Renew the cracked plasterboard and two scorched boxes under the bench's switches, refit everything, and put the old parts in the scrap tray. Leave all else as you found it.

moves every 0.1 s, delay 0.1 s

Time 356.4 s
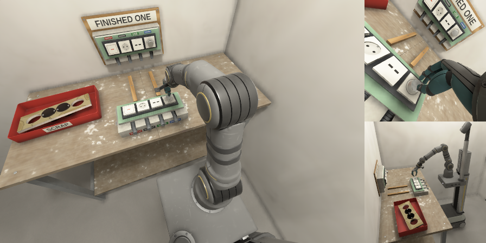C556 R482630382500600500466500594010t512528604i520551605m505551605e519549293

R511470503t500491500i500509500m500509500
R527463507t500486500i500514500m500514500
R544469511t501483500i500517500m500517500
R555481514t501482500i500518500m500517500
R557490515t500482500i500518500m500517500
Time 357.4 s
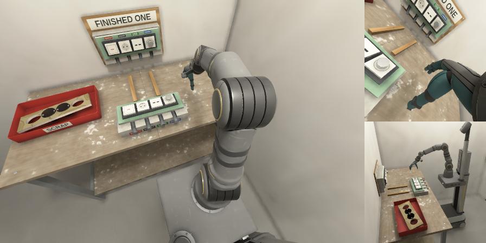C556 R508618389500600500466500594081t513491603i520587605m505589605e526548290

hold
hold
hold
hold
hold
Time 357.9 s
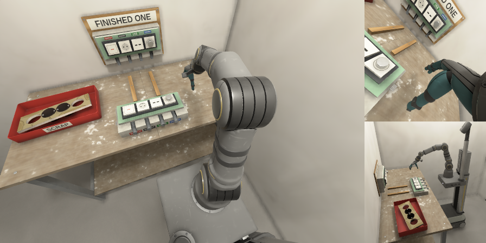C556 R509618389500600500466500594081t513490603i520589604m505590605e526548291

hold
hold
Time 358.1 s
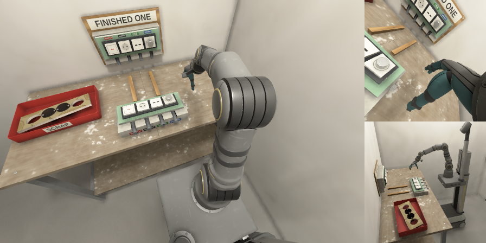C556 R509618389500600500466500594081t513490603i520589604m505590605e526548291

hold
hold
hold
hold
hold
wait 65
done
